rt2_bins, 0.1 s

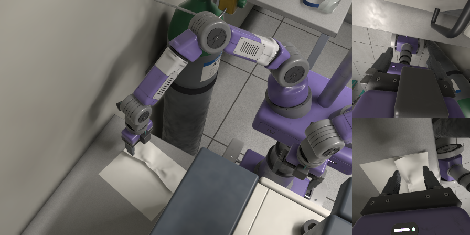R 431 -491 47, 0 0 -100, -98 20 0, 60. L 362 -12 222, 0 0 -100, 0 -100 0, 94. Camera 917 -142 1213, -47 -21 -85, -49 87 6

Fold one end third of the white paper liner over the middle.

0 144 134 131 128 128 128 180 128 128 128 128 128 128 0
